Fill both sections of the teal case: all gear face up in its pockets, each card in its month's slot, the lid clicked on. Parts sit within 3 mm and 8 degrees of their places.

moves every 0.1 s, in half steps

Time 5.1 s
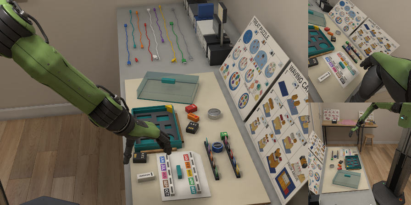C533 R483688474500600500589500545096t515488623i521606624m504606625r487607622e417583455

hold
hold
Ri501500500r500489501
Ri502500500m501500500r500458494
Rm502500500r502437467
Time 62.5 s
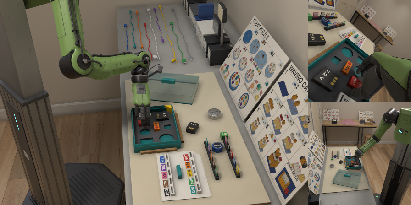C533 R478728574492600494510495401048t515516625i524578626m506579626r490540566e426657556

R557474509499478504500
R581482516501474504500
R597486520503472503500
R603488522504474501500
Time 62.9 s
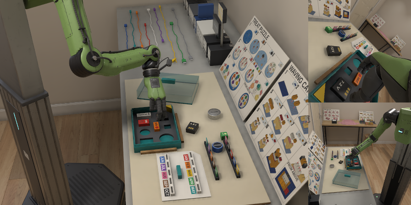C533 R493724576490599493528496404062t515508625i524585626m506585626r490540566e435657559

R605488519506474498500
R603488520505476496500
R601488520507476496500
R601486520506476494500
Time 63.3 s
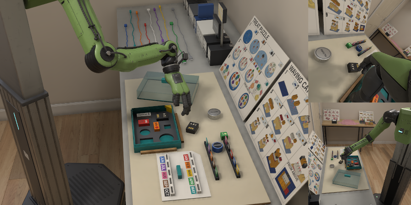C533 R515721581493600495544499410062t515508625i524585626m506585626r490540566e447656565

R601484520506476494500
R601480520506476494500
R597478520505476494500
R581480516505480494500
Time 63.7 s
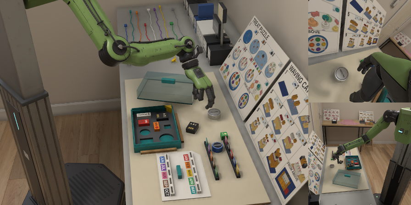C533 R536718585497600498559501420062t515508625i524585626m506585626r490540566e458654572

R561484512505484494500
R536490507503490495500
R516494503
hold
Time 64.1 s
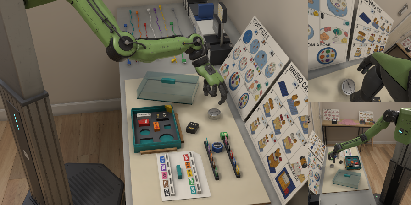C533 R546716587500600500565500424062t515508625i524585626m506585626r490540566e462653575

hold
hold
R503502497
R505504494
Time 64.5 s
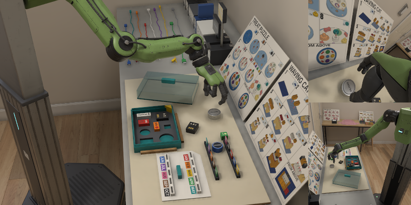C533 R546716587500600500565500424062t515508625i524585626m506585626r490540566e462653575

R505502494
hold
hold
hold
R498504501
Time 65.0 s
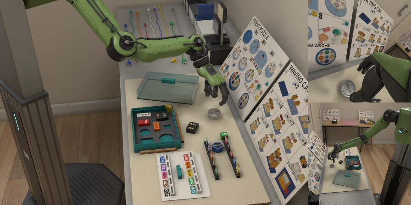C533 R546716586500600500565500424062t515508625i524585626m506585626r490540566e463652575

R498518501e499518498
R498534501e499536498
R500548500e500546500
R503554501e501546504
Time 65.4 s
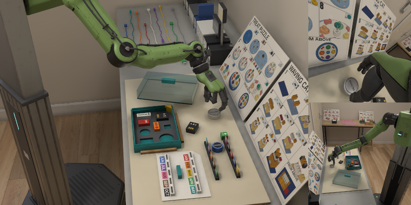C533 R546724586500600500565500424062t515508625i524585626m506585626r490540566e462658575

R501554502e501546502
R501546502e500546500
R500534500e500544494
R500516500e501526496
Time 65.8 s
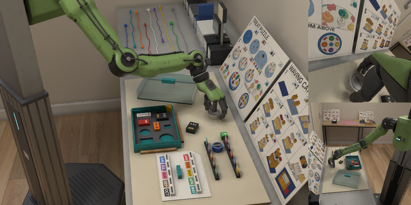C533 R546732586500600500565500424062t515508625i524585626m506585626r490540566e463668575

hold
hold
hold
hold
Rt500503500m500497500
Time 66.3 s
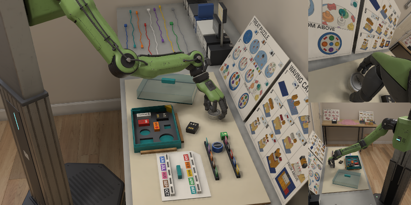C533 R546733586500600500565500424062t515508625i524585626m506585626r490540566e463669575

Rt500506500i500497500m500495500
Rm500495500
Rt500505500m500495500
Rt500504500i500497500m500495500
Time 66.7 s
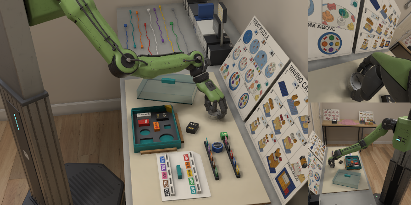C533 R546733586500600500565500424051t515514625i524583626m506579626r490540566e463669575

Rt500504500i500496500m500494500
Rt500499500i500496500m500499500
Ri500494499
Ri500494499
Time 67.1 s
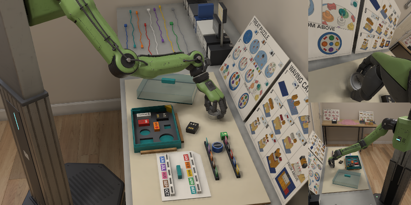C533 R546733586500600500565500424049t515513625i524577625m506578626r490540566e463669575

Ri500494500
Rt500506499i500499500m500497499
Rt501512499i499498500m500494499r500501498
Rt501517498i499495499m500493498r500500497
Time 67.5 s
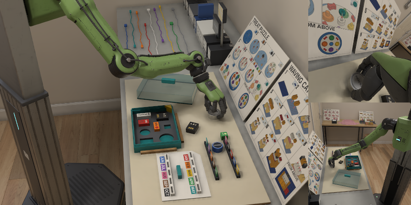C533 R546733586500600500565500424046t515515624i524576626m506576625r490541565e463669575

Rt501515498i499493499r500500497
Rt501515498i499491499m500491498r500500497
Rr500500497
Rr500500497
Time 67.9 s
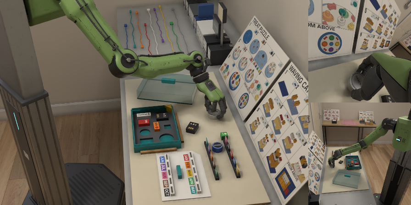C533 R546733586500600500565500424045t515515625i524575626m506575625r490540561e463669575

hold
R500494500m500492498r500501497
R500484500e499484498
R500476500e500476500
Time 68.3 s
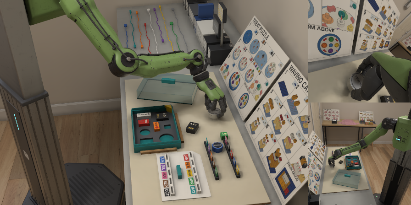C533 R546731586500600500565500424045t515515625i524575626m506575625r490541557e463668575

R498480501r500501498e500478500
hold
hold
hold
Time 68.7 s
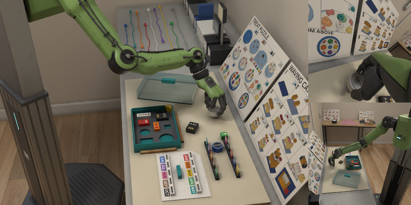C533 R546729586500600500565500424045t515515625i524575626m506575625r490542556e463665575

hold
hold
R471494507497488497500
R439490513496476495500
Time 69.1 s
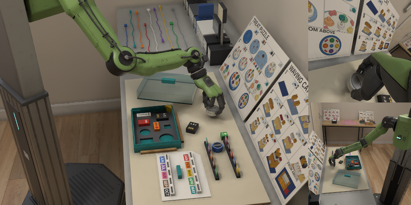C533 R543729587501600499570498428045t515515625i524575626m506575625r490542556e461666573

R418484513496470495500
R415480517496470495500
R414478519497468497500
R416478520497470499500
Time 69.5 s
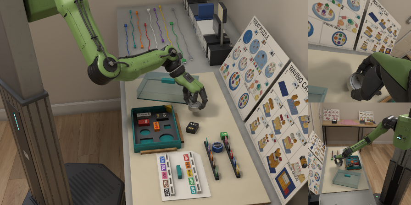C533 R527725589505600497582495443045t515515625i524575626m506575625r490542556e448664558

R428480519500474500500
R446486515500482500500
R468492510500488500500
R485498505
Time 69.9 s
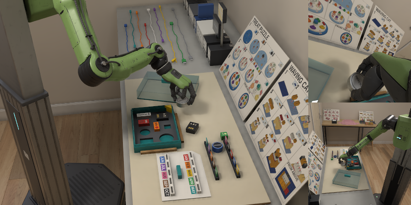C533 R515721592505600498590494456045t515515625i524575626m506575625r490542556e442660549

R495500504
hold
R499502503500500500500
hold
R500500500 B500500499
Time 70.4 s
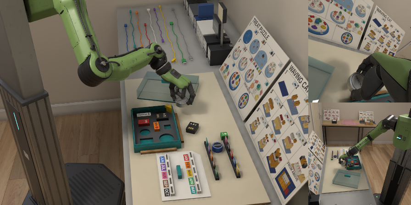C533 R515721593505600498590495456045t515515625i524575626m506575625r490542556e442660549

B500500490
B500500474
R499500498 B500500455
B500500442
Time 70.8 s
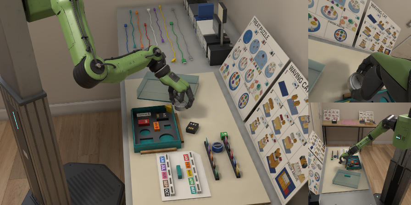C533 R513721583505600497587494450045t515515625i524575626m506575625r490542556e437660544

R497500497 B500500435
B500500434
B500500440
Rt500516497r500501500 B500500451
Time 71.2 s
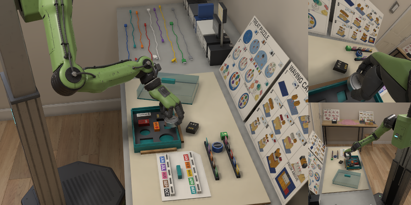C533 R502721558504600497576495435045t515515625i524575626m506575625r490542556e420660534

B500500468
B500500486
R502498503
hold
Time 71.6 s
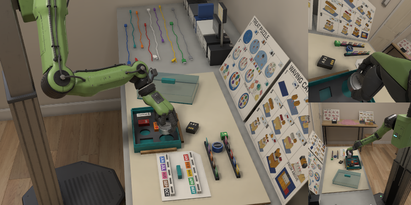C533 R498721551504600497572495431045t515515624i524575626m506575625r490543556e415660532

hold
R500500500
hold
hold
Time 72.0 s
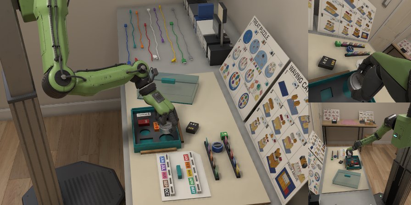C533 R498721551504600497572495431045t515515624i524575626m506575625r490543556e415660532

hold
R500500500
R499500498
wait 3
R500504500
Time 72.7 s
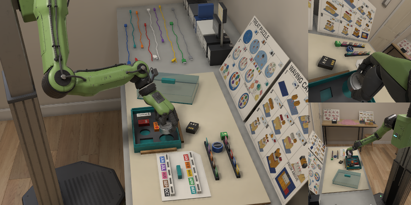C533 R498721551504600496572494431045t515515624i524575626m506575625r490543556e415660532

R500516500e500518500
R500534500e500536500
R498546501e500548500
R498544501e500546500
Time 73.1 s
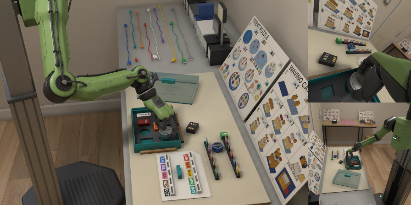C533 R498726551504600496572494431045t515515624i524575626m506575625r490543556e415666532

R498532501e500536500
R500514500
hold
Rt502515498i499492498
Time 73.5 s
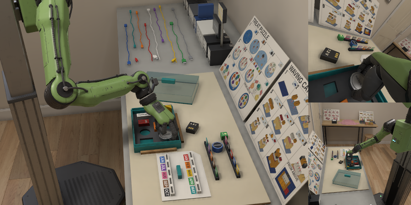C533 R498732551504600496572494431045t514516624i524575626m506576625r490543556e415670532

hold
hold
Rt501508499i500496499m500496499
Rt500499500i500500501m500499500
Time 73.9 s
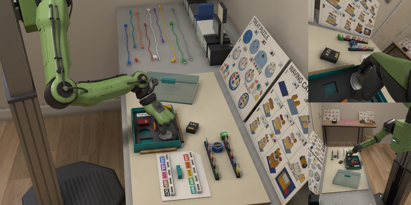C533 R498732551504600496572494431045t514515624i524575625m506576625r490543556e415670532

Rt500498500i500501500m500501500
Rt500497500i500502500m500502500
Rt500496500i500503500m500503500
Rt501494500i499507500m500506500r500499502
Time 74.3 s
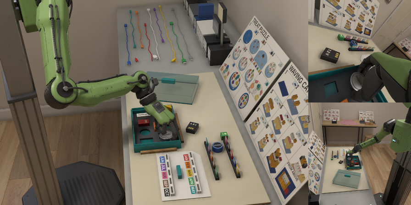C533 R498732551504600497572495431050t514514624i524578626m506579626r490543556e415670532

Ri500505500m500504500r500498506
Rt501494501m500503500r500497507
Rt501495501i500502500m500503500r500498506
Rr500500504
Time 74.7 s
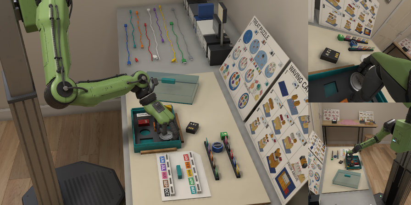C533 R498731551504600496572494431057t515509625i523582626m506581625r490540563e415670532

Ri500502499r500500503
Rm500503500
Rt500501500i501500500m500501500
Rt500506499i500497500m500497499r500500499
Rt501512499i500494500m500495499r500500497
R502492499t501516499i500493500m500492499
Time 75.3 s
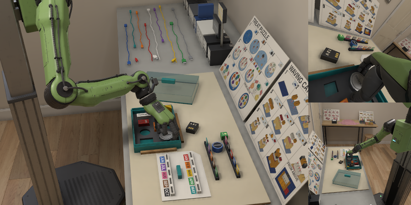C533 R498732551504600497572495431052t515512624i523579625m506580625r490540565e415670532

R500474500496500498500t501514499i500493500m500492499r500500497
R504462499493502497500t500508499i500494499m500493499r500500497
R515462497492504499500t499500500i500498500m500497500
R537472490493508500500r500501498
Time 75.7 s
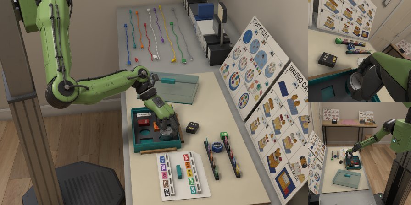C533 R499726551505600493571491430047t515515624i524577625m507577625r490540561e417669530

R567480480493512500500t500501500m500499500
R588488472496518501500t500501500i499500500m500499500r500501501
R599494466500520500500i500501500r500500502
R601498462503522500500i501500500m500498500r500500503
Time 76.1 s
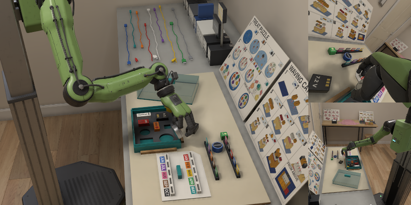C533 R516723545503599490563490423047t515515624i523577625m506576625r490541561e430673539

R599500459506522501500i500502500m500503500r500499505
R594502460508522501500i500502500
R571504469508516501500
R536502484504508499500
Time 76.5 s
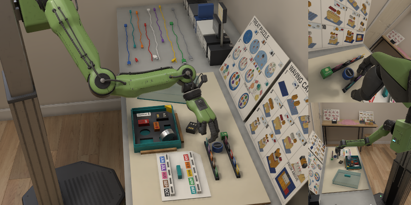C533 R535724538500600495551495414049t515515624i524578625m507579625r490540566e448672550

hold
R496498498
hold
hold
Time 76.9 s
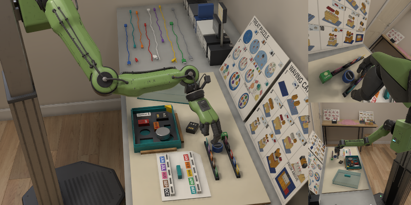C533 R535724537501600495550495413049t515515624i524578625m507579625r490540566e449672550

R521502492503504500500
R538504485506510501500
R540506487508510501500
R527508490506506501500
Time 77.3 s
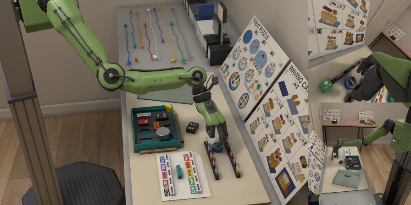C533 R541725535500600499545499411049t515515624i524578625m507579625r490540566e455670554

R514506492503504500500
R504502495
hold
hold
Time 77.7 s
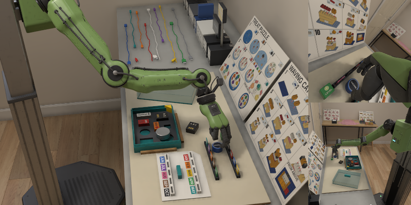C533 R543725535500600501544501410049t515515624i524578625m507579625r490540566e458669556

R500514503502500499500
R498530504
R497532502503498500500
R498524501502498499500
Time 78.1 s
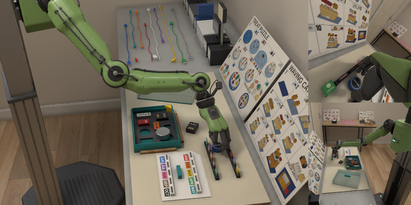C533 R543730535500600502544502410049t515515624i524578625m507579625r490540566e458669557

R500518500
R500512500502500499500
R500506500
R500502500
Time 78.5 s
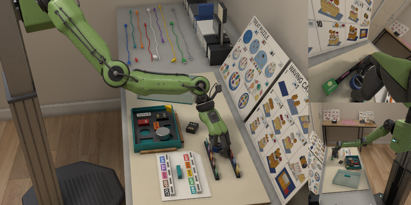C533 R543733535501600503545503411049t515515624i524578625m507579625r490540566e458670557

hold
hold
Rt500505500i500496500m500496500
Ri500495500
Rt500505500i500495500m500495500
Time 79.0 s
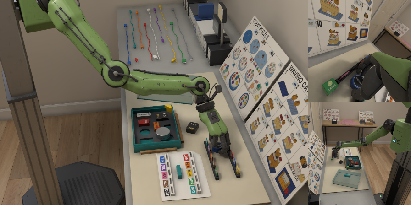C533 R543733535501600503545503411042t515518624i524575625m507576625r490540566e458670557

Rt500504500i500495500m500496500
Rt500504500i500495500m500496500
Rt500504500i500495500m500496500
Rt500499500i500500499m500496500
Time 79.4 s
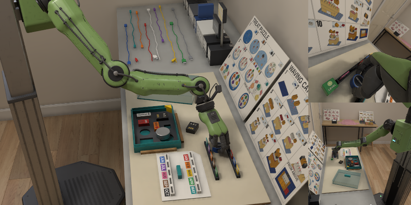C533 R543733535501600503545503411034t515521625i524570626m506571625r490540566e458670557

Rt500501500i500499500m500501500
Rt501507499i499497500m500499500r500500499
Rt501513497i499494499m500497499r500500497
Rt501514497i499493498m500494498
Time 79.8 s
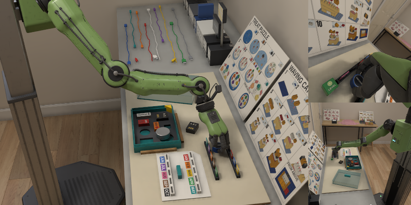C533 R543733535501600503545503411032t515523624i524570625m507571625r490540564e458670557

Ri499492498m500493498r500500497
Rr500500497
Rt501513497
Rm499494498r500500497
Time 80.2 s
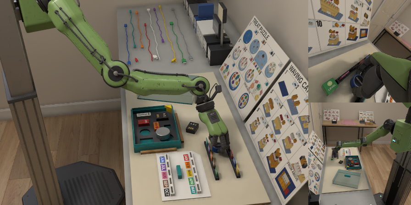C533 R543733535501600503545503411032t515523624i524570625m507570625r490540561e458670557

R501498502t501514497i499492498
R501482502498500501500r500501497
R500464503496500501500
R489450505491496494500
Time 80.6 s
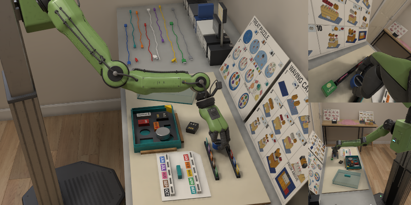C533 R543729535500600502545501411032t515523624i523569625m506570625r490541557e457670556

R474450511490492490500r500501499
R452460522489488491500
R433474530490484493500
R417490539492482496500r500501499
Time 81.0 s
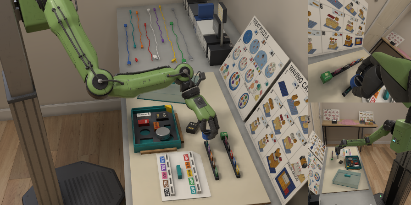C533 R532720540508599493553490416032t515523624i523569625m506570625r490542556e444672547

R410498542493482497500
R407500545497482500500
R405500543498482501500
R405498543500482503500
